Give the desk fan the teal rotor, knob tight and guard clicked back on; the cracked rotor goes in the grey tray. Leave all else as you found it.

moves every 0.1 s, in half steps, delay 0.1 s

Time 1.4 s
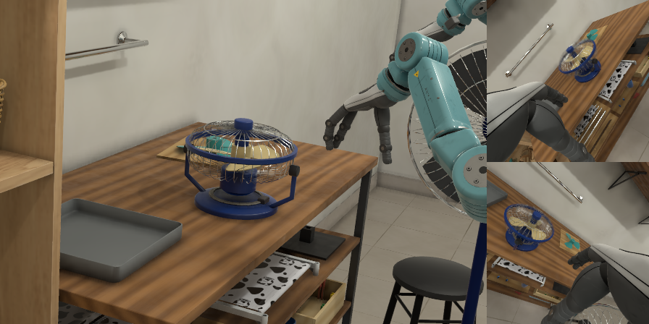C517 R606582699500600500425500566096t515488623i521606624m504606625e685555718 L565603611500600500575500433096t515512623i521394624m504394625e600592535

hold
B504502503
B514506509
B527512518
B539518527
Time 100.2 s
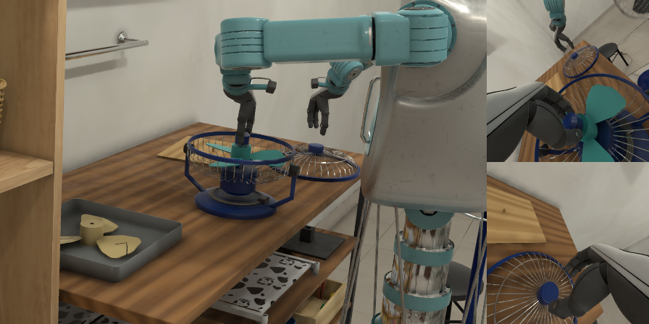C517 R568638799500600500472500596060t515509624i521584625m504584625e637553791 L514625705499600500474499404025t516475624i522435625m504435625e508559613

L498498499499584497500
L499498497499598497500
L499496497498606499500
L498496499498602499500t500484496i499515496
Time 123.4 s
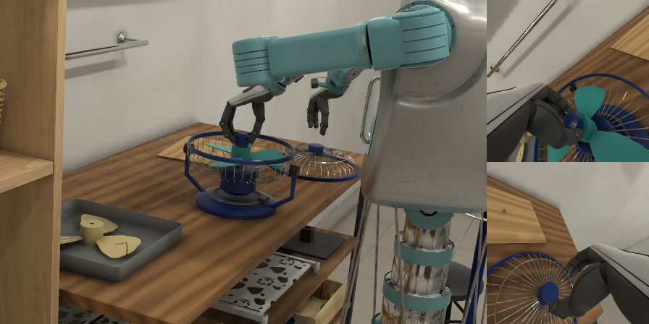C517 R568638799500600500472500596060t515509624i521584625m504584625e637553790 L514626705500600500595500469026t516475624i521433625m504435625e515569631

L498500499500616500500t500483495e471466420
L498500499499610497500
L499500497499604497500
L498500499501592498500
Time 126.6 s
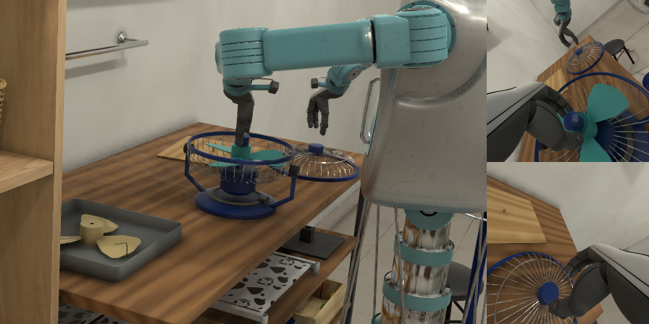C517 R568638799500600500472500596060t515509624i521584625m504584625e637553790 L513626705500600499494499400040t515481624i521425626m504425625e508563612

L500500500500408500500
L499498502502400501500
L497498501502390501500
L499498502501384503500
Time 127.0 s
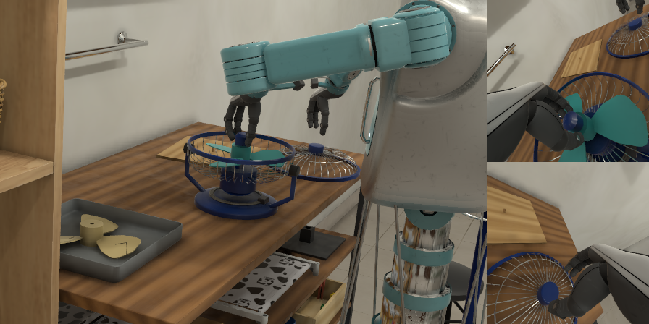C517 R568638799500600500472500596060t515509624i521584625m504584625e637553791 L514626705501600499558499418040t515481624i521426626m504425625e510569613

L499500502501382503500e534534589
L499500502499382502500
L500500500497382501500e545506601
L503502499498384499500e542478602
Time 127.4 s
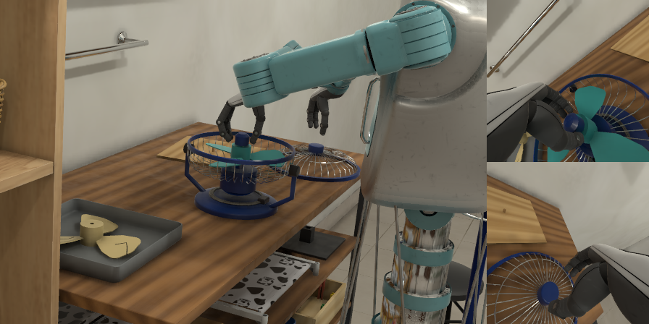C517 R568638799500600500472500596060t515509624i521584625m504584625e637553790 L513626705501600501600499499040t515481624i521426626m504425625e520577634

L503500499497392501500e537460592
L500498500497430501500
L500498500499472502500
hold
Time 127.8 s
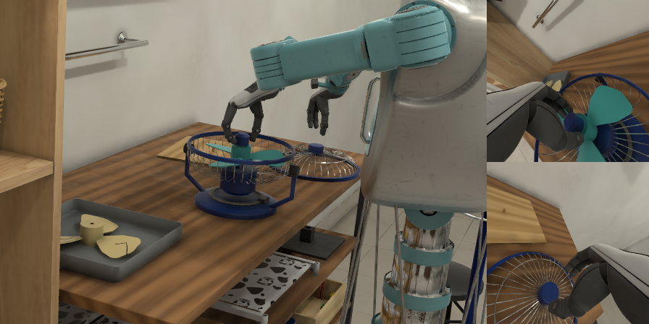C517 R568638799500600500472500596060t515509624i521584625m504584625e637553790 L513626705500600499587500549040t515481624i521426626m504425625e525572646

L500500500500500500500
hold
hold
Lt500495500i500506500m500504500
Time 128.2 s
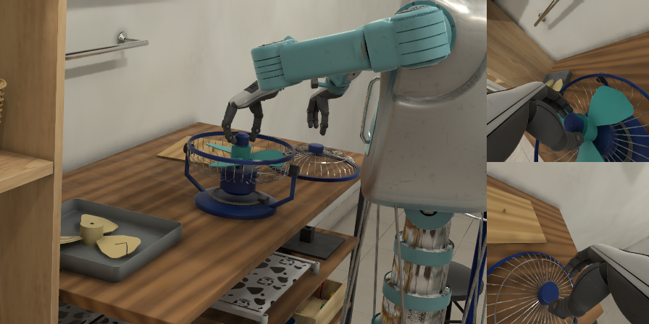C517 R568638799500600500472500596060t515509624i521584625m504584625e637553790 L513626705500600500587500549040t515481624i521426626m504425625e525572646

hold
Li500506500m500504500
L500500500500502500500t500501500i500506500m500504500
Li500501500m500504500
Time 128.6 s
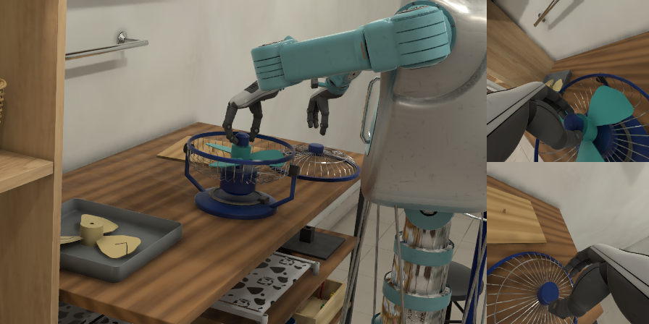C517 R568638799500600500472500596060t515509624i521584625m504584625e637553790 L513626705500600500587500549032t515477624i521431626m504430625e525572646

L500500500500506500500m500504500e493492495
L502500501500522500500m500504500e485490484
L500500500500546500500m500504500
L498500499501576498500t500497500i500504499m500501500
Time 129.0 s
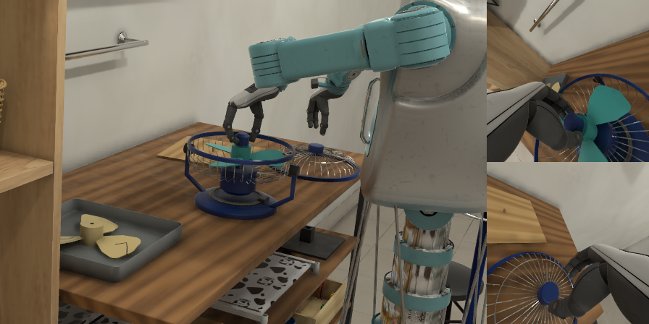C517 R568638799500600500472500596060t515509624i521584625m504584625e637553790 L513626705500600500592501539031t515479624i521431626m504434625e524571645

L500502500501600498500t501490498i500509498m500502499
L500500500500612500500t501483496i500512497m500503498e454488409
L500500500500616500500t501482496i500512497m500505498
L500500500500616500500t501482496i499513496m501506498
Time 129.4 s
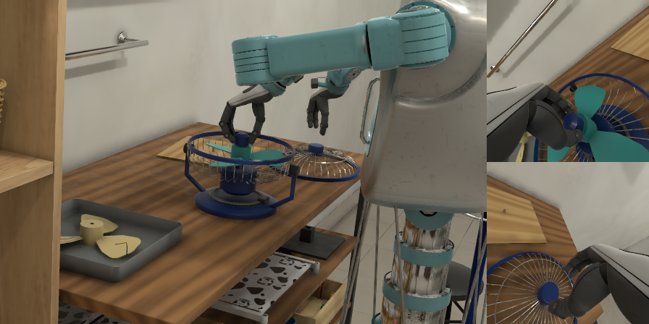C517 R568638799500600500472500596060t515509624i521584625m504584625e637553790 L513626705500600500595500469026t515475624i521434625m504435625e515569631

L500498500500614500500t501483496e472466418
L498500499499608497500
L501500498499602497500
L499500497501590498500
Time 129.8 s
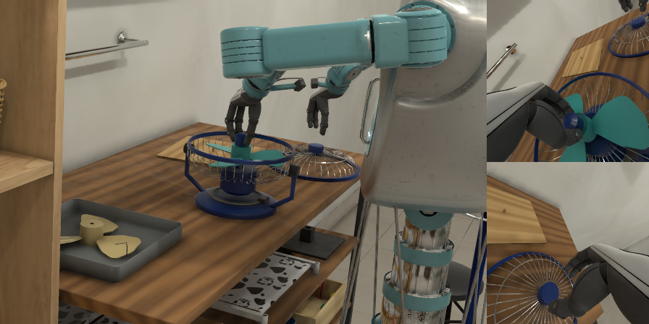C517 R568638799500600500472500596060t515509624i521584625m504584625e637553790 L514626705500600499543499410025t515475624i521434625m504435625e509563615

L499500497501578498500
L498500499499572497500
L498500499498570499500
L498498499500572500500e509540516
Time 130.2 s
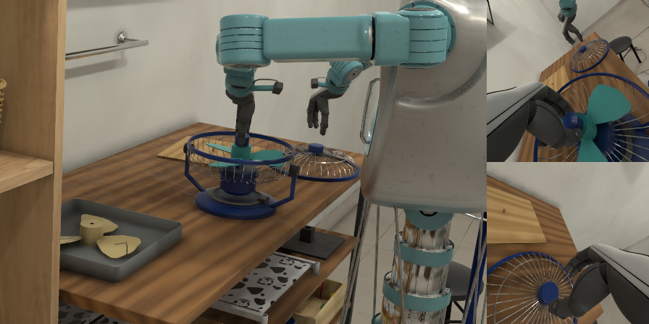C517 R568638799500600500472500596060t515509624i521584625m504584625e637553791 L514626705499600500481499402025t516474624i521433625m504435625e508559613

L498498499500576500500e517562529
L498500499499584497500
L498500499497598497500
L498500499498604499500
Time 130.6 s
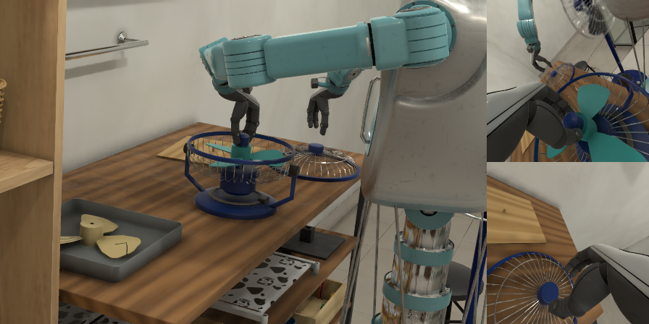C517 R568638799500600500472500596060t515509624i521584625m504584625e637553790 L513626705499600500436500423025t516474624i521433625m504435625e511567618

L498500499498598499500
L498500499498586499500
L499498497498566499500
L499498497498536499500t499485496i500514496m500506498
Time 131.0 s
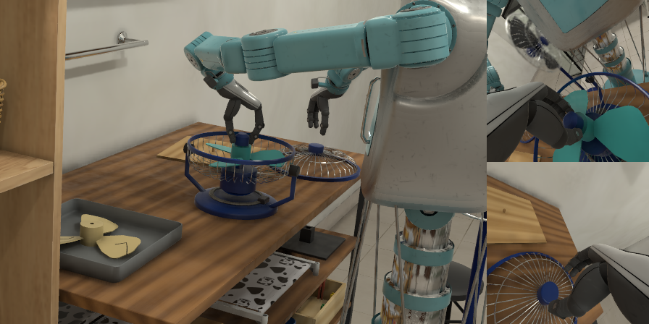C517 R568638799500600500472500596060t515509624i521584625m504584625e637553790 L513626705500600501401500484025t516474624i521433625m504435625e522566645

hold
hold
hold
L500500500500500500500
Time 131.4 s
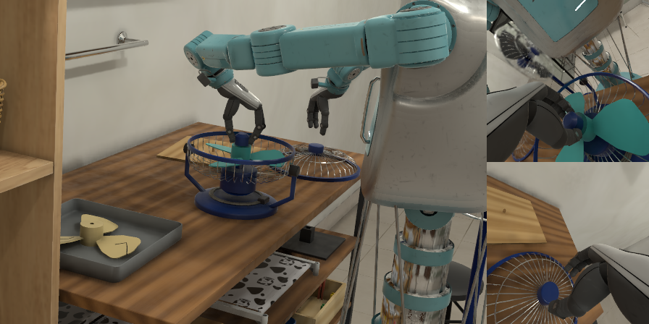C517 R568638799500600500472500596060t515509624i521584625m504584625e637553790 L513626705500600501401500489025t515474624i522433625m504435625e524565648

hold
hold
hold
L500498500498498499500t500486497i499513497
L498498499496494499500t500494499i499506499m500502499
